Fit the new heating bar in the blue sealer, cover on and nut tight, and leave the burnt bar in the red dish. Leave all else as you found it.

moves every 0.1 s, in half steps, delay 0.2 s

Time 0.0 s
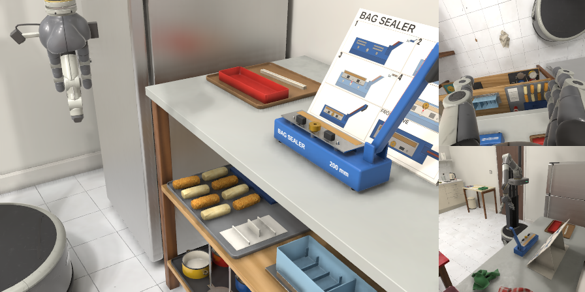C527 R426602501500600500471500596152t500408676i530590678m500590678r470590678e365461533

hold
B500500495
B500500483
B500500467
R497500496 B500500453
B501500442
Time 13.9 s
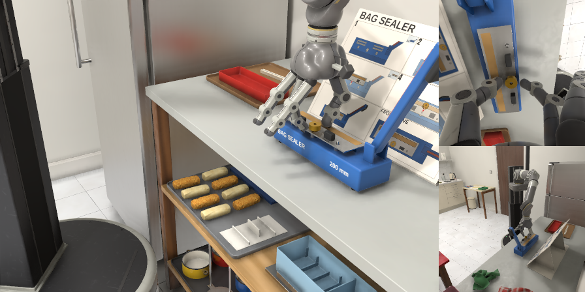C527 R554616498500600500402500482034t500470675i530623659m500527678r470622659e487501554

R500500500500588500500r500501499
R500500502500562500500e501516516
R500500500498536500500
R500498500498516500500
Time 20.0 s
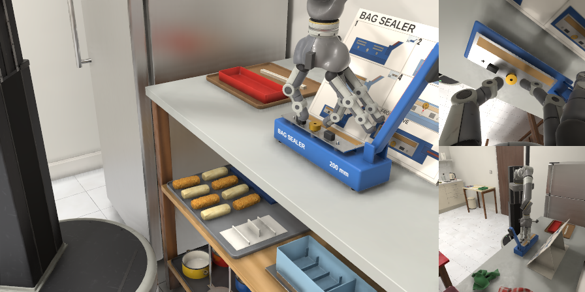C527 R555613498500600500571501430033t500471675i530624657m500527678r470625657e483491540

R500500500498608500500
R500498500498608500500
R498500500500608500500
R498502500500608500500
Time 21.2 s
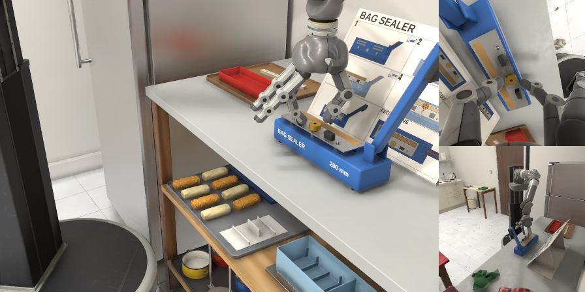C527 R554613498500600500401500513033t500471675i530624657m500527678r470625657e487501556

R500510500500548500500
R500512500500522500500
R500508500498506500500
R500504500
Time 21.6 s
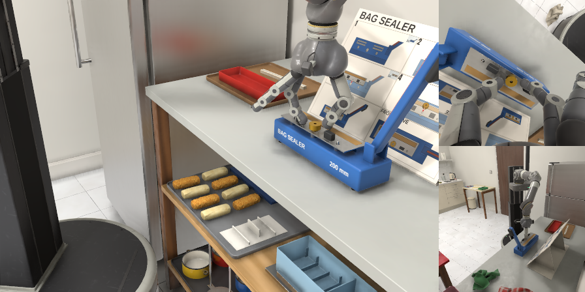C527 R554615499500600500413500550033t500471675i530624657m500527678r470625657e487505558

R500500500500500500500
hold
Rt500501500m500499500
Rt500504500m500495500
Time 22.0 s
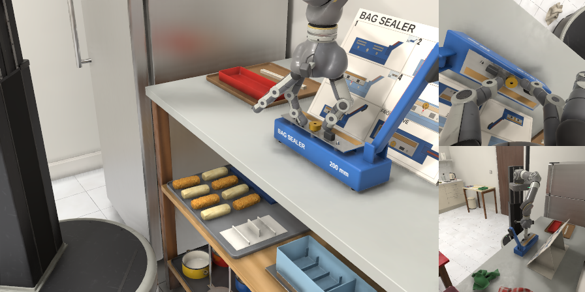C527 R554616498500600500414500551033t500471675i530624657m500527678r470625657e487506558

R500500502500498500500
Rt500504500m500495500
R500500500500498500500t500504500m500495500
R500500500500494500500t500501500m500499500
R500500500500488500500t500502499i500499501m500496498r500499501
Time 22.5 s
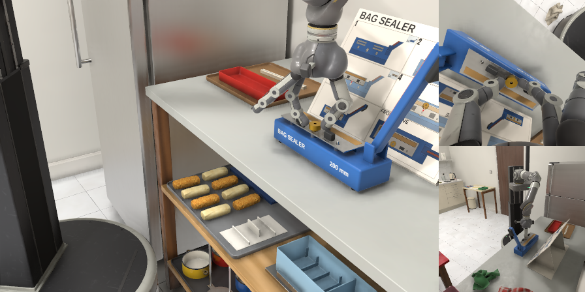C527 R554616499500600500413500550025t500474675i530624657m500522678r470625657e487505558

R500500500500468500500t500505498i500496504m500490496r500496504
R500500498500444500500t500509497i500493506m500485495r500492507
R500500498500422500500i500492507m500486495r500492507
R500498498500406500500i500492506r500492507
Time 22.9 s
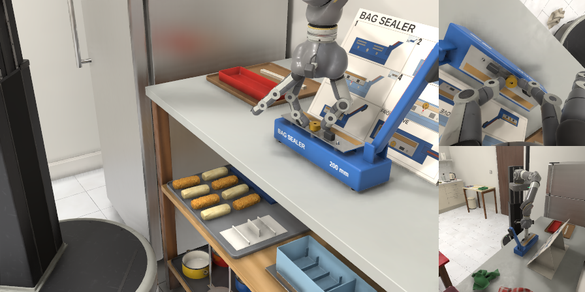C527 R554616499500600500405500532022t500475675i530622659m500521677r470622659e487504557

R500498498500400500500i500492506r500491506
R500498498500396500500i500493505r500493505
R500500498500396500500
R500500500500398500500e497486484
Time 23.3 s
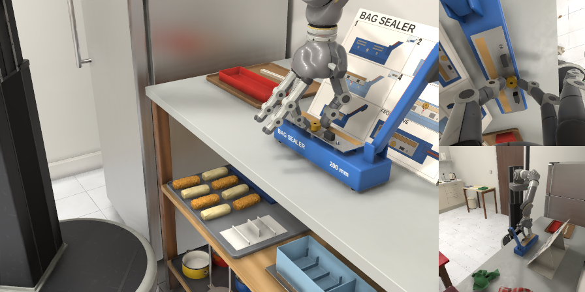C527 R554616498500600500408500461021t500476675i530609669m500520677r470609669e486499552

R500498500500398500500
R500500500500394500500r500502499
R500500500502392500500
R500498500500392502500
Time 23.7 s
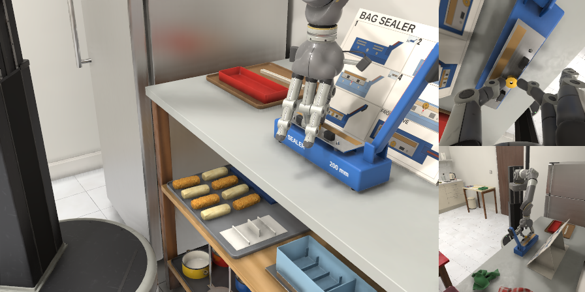C527 R555616498500600500465500406021t500476675i530606671m500520677r470606671e485496548

R500498500500392500500
R500500500500394500500
R498500500500392500500
R498498500500392500500
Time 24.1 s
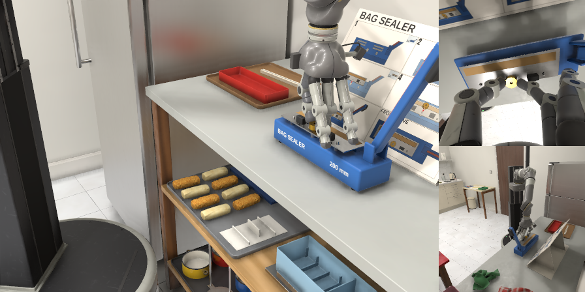C527 R555616498500600500547500412021t500475675i530606671m500520677r470608670e484493542

R500498500500392500500
R498500500500392502500
R498500498500392500500
R498500498500392500500
